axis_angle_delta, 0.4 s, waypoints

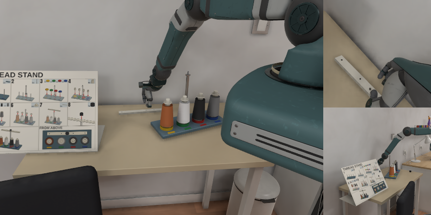R 697 -270 819, 5 9 -99, 84 -54 0, 20, tips 16 22 107, 17 72 108, 6 44 74. Base. Camera 22 497 1309, 54 -72 -44, -79 -61 3

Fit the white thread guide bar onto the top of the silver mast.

position: 0.0 -0.1 -4.4; rotation: -0.24 -0.96 -0.10 0.2; gripper: 2.0; thumb: 0.1 0.1 0.0; index: 0.0 0.0 0.0; middle: 0.0 0.0 0.0
base: 0.0 0.0 0.0
